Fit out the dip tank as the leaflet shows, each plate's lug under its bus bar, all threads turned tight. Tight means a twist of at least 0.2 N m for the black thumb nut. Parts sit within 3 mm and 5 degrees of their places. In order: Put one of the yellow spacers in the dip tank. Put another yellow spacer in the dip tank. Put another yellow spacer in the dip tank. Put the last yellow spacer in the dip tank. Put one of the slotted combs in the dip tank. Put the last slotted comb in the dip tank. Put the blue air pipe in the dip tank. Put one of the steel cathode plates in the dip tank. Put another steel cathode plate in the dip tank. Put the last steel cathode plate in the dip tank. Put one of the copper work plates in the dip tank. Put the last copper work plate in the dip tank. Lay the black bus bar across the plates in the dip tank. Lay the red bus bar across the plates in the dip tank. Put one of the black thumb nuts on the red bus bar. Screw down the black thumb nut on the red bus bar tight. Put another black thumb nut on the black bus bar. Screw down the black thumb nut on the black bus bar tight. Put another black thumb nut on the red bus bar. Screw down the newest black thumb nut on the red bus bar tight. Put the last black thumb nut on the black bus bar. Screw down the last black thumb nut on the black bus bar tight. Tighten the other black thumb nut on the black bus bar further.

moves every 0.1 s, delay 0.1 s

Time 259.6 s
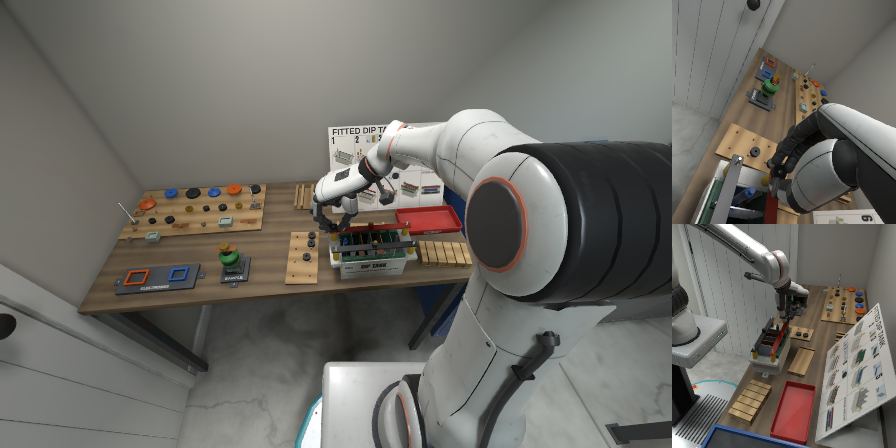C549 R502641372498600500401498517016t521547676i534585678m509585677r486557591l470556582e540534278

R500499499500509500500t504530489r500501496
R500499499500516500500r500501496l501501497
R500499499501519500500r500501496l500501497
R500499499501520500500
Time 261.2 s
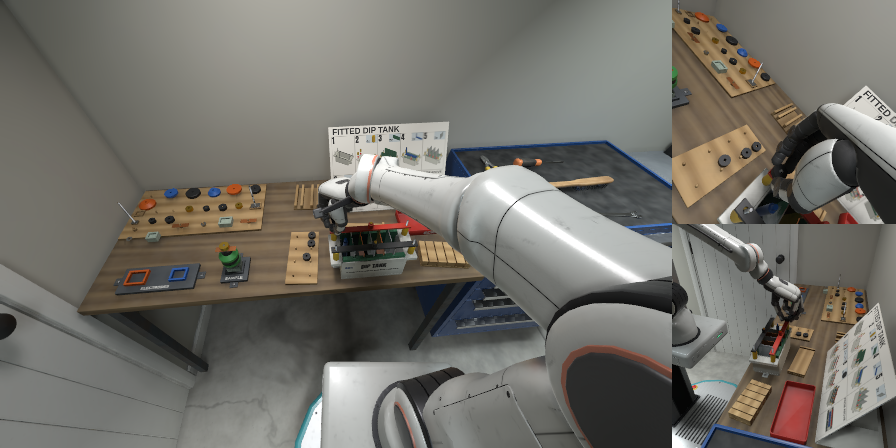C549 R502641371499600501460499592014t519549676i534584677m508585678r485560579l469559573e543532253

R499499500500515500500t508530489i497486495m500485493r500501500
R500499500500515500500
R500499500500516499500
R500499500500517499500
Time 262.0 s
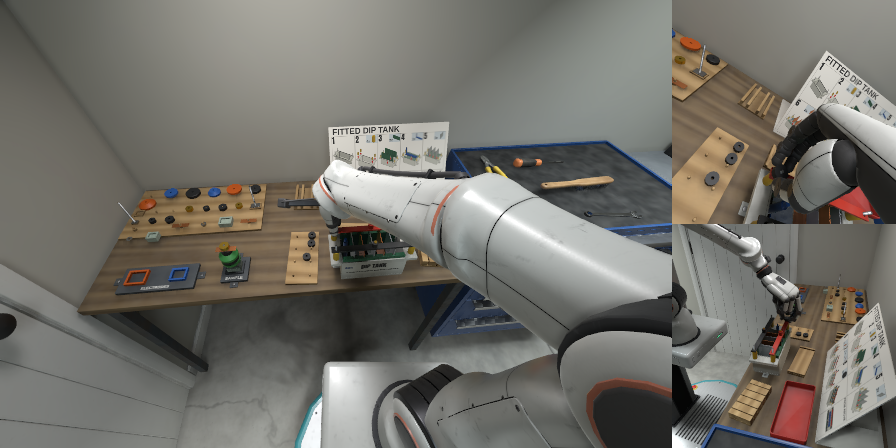C549 R501641371500600502507498600015t517549676i533584677m509586678r486561580l469559573e544532253

hold
Rt510530489m499483492
hold
hold
hold
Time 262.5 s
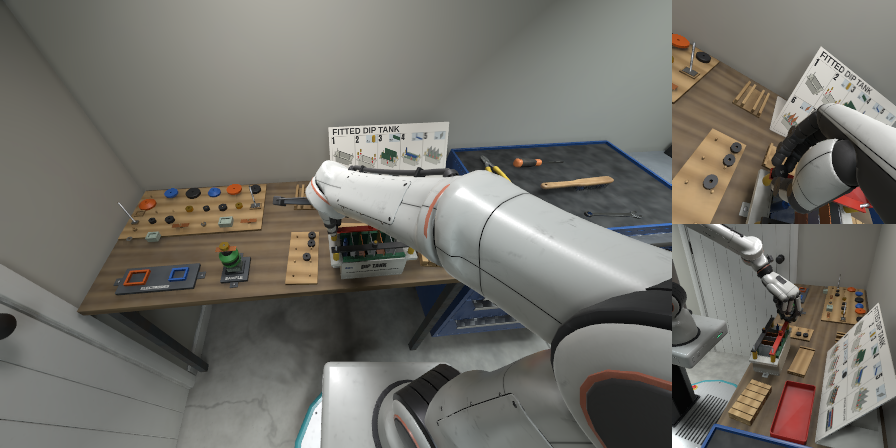C549 R501641372501600502511498599014t519549676i533583677m508586678r486561580l469559573e544532254

R502499500
hold
hold
R502499500500508500500
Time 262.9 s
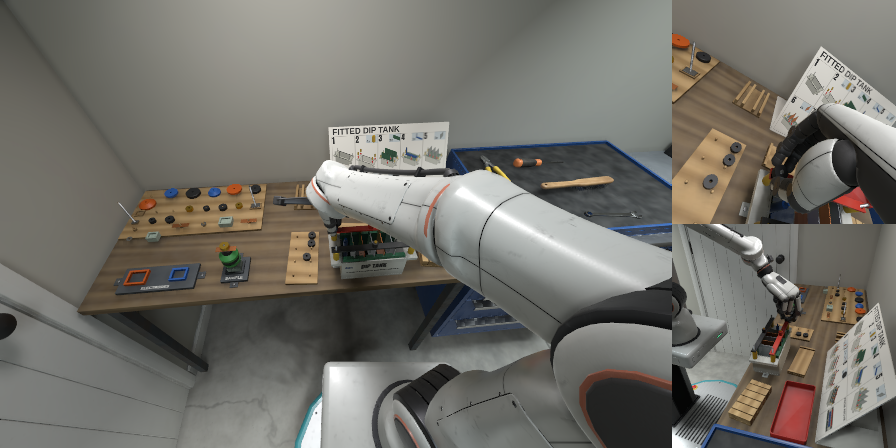C549 R501641372501600502511498599014t520549676i533583677m508586678r486561580l469559573e544532254

R501499500500515500500
R501499500500518500500
R501499499500518500500
R501499499500518500500
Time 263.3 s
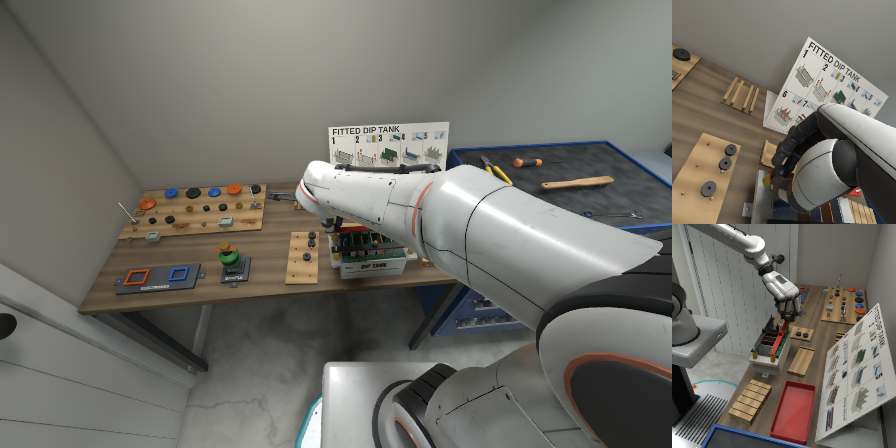C549 R501641372500600502528498596014t520549676i533583677m508586678r486561580l469559573e542532257

R501499499500516500500t508526490i498488495m500484493r500501499l500500499
R501500499500510499500t510530489i497486495m500483492
Rm499482492
R502499499499501500500
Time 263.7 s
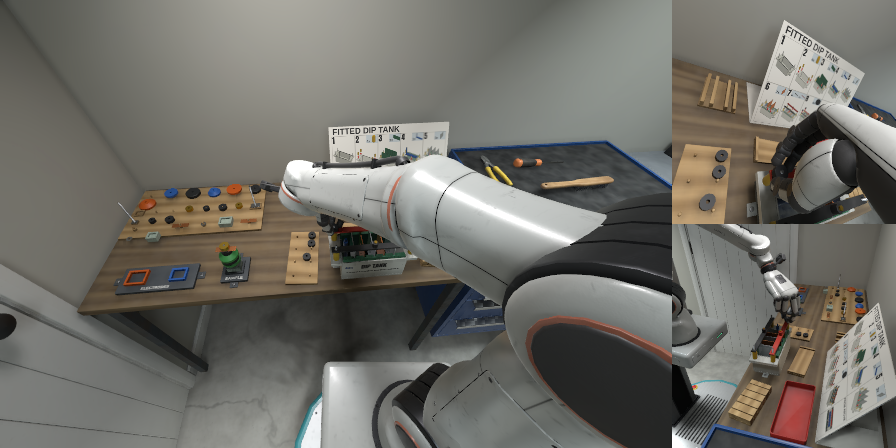C549 R501641372501600502548497588014t519549676i534583677m509586678r486561579l468559572e540532261

hold
hold
hold
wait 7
R502500499500508500500
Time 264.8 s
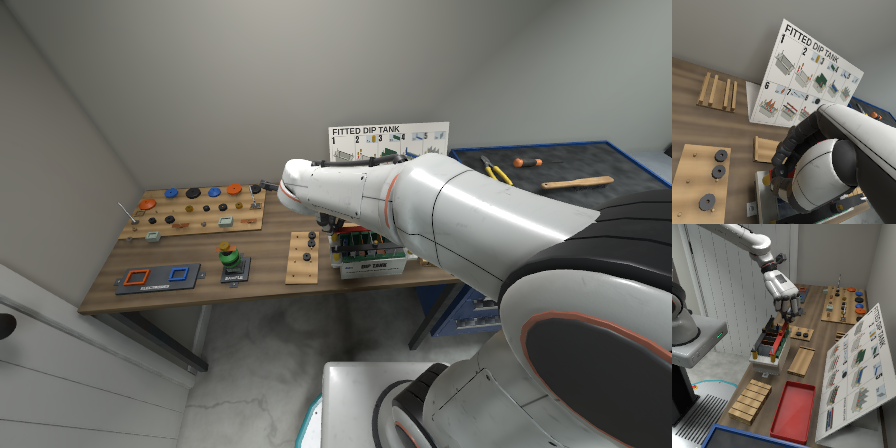C549 R501641372501600502548498588014t519549676i533583677m508586678r486561579l468559572e540532261

R501500499500515500500t512530489
R501500499500518500500
R502500499500518500500
R501500499499517500500
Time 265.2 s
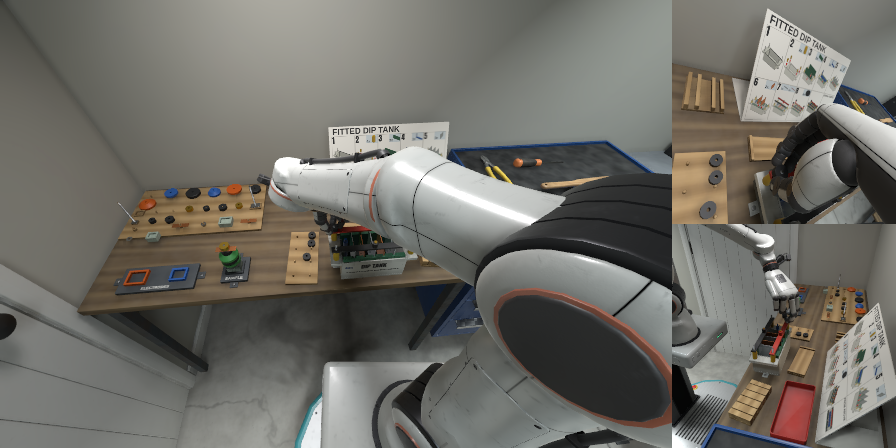C549 R501641372501600502562498578014t521549676i533583677m508586678r486561579l468559572e537532265

R501500499499516500500
R501500499499511500500
hold
hold
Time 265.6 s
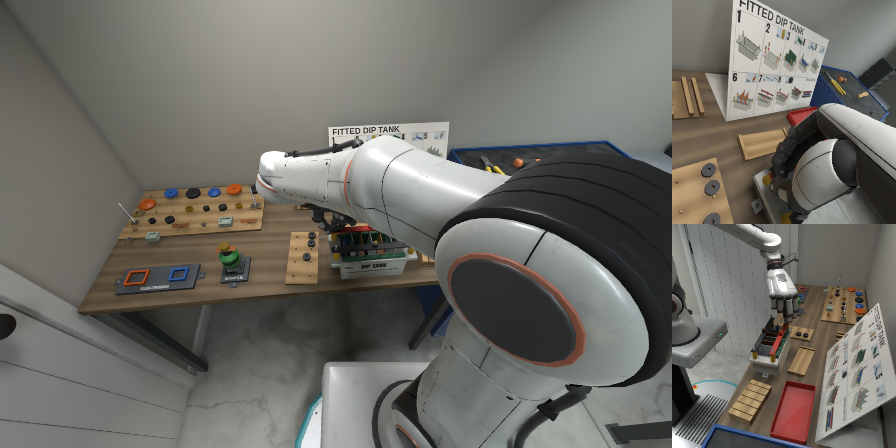C549 R501641372501600501577498564015t519549676i533583677m508587678r486561579l468559572e533533270

hold
Rt506515496i499493498m500490496
Rt493498500i500501500m500499500
Rt493497500i500502500m500501500
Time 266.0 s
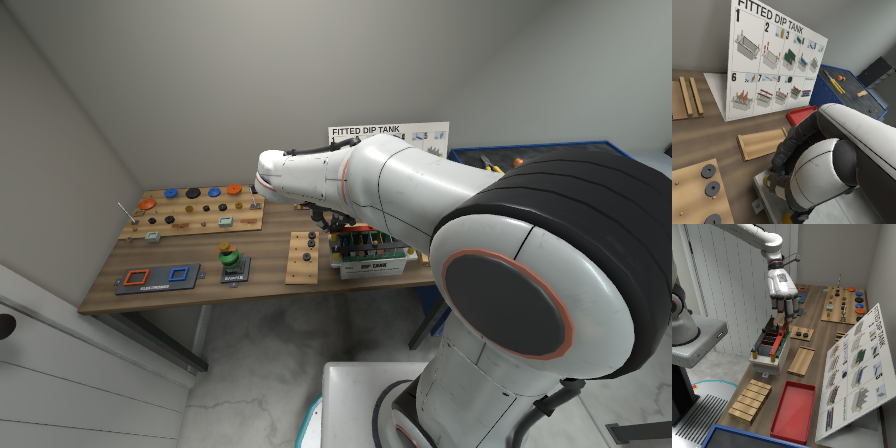C549 R501640372501600501577498563013t527550676i533582677m509587678r486561579l468559572e532533271

R502500497t494497500i500502500m500501500
R502500497500500500500t496498500i500502500m500501500
Rt498498500i500502500m500502500
Rt500492500i500508500m500507499r500498505l501498505
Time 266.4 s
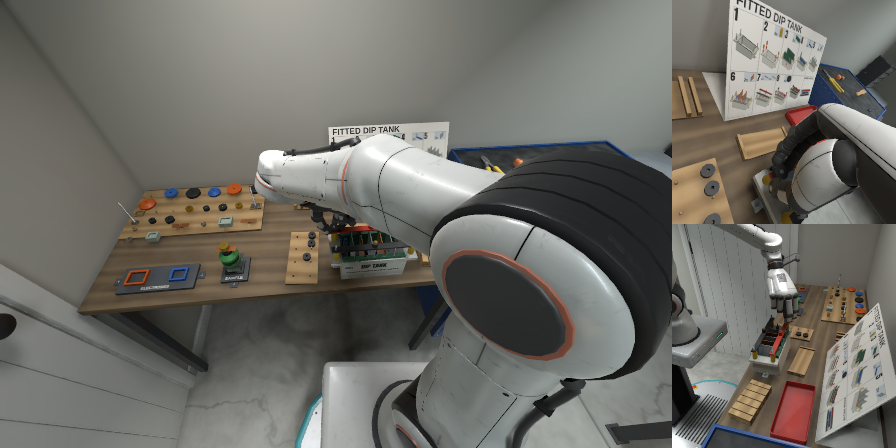C549 R501640372501600501578498563020t520546676i534586678m509589679r486561579l468559572e532533271

Rt501493500i500509500m500508499l501498504
Ri500509500m500507499r500497510l501497508
Ri500503500m500501500r500499506l501499505
R501495500i500499500m500497500r500500505
